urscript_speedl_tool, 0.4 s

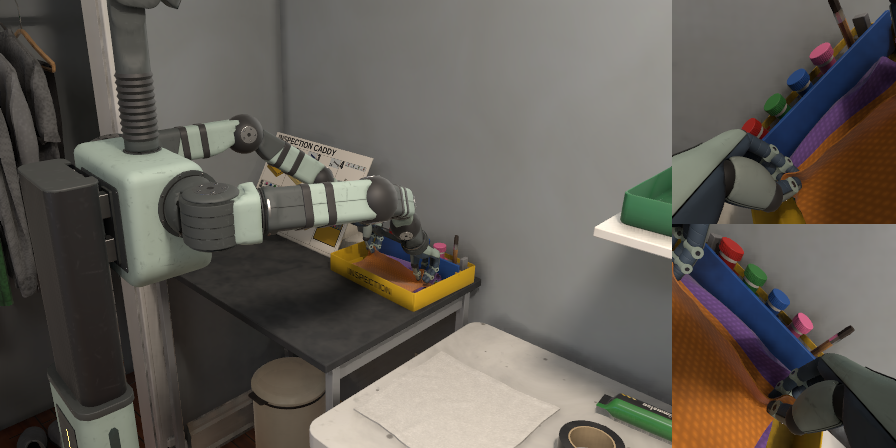R 209 714 1404, -8 99 7, 76 1 65, 0, tips 13 37 103, 18 46 105, 3 45 104, -11 41 102. L 102 708 1553, 9 99 -8, -76 1 -65, 0, tips 13 -36 103, 18 -46 105, 3 -46 104, -10 -42 102. Base. Camera 757, 0 38 93, 100 0 0

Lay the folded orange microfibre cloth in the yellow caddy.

speedl(in_tool([-0.001, 0.001, 0.009, 0.00, 0.00, 0.00]), a=5) # right
rq_move(254) # right
set_thumb([0.000, 0.000, 0.000]) # right
set_index([0.000, 0.000, 0.000]) # right
set_middle([0.000, 0.000, 0.000]) # right
set_ring([0.000, 0.000, 0.000]) # right
speedl(in_tool([-0.003, -0.003, 0.010, -0.01, 0.00, 0.00]), a=5) # left
rq_move(255) # left
set_thumb([0.000, 0.000, 0.000]) # left
set_index([0.000, 0.000, 0.000]) # left
set_middle([0.000, 0.000, 0.000]) # left
set_ring([0.000, 0.000, 0.000]) # left
set_base([0.000, 0.000, 0.000])
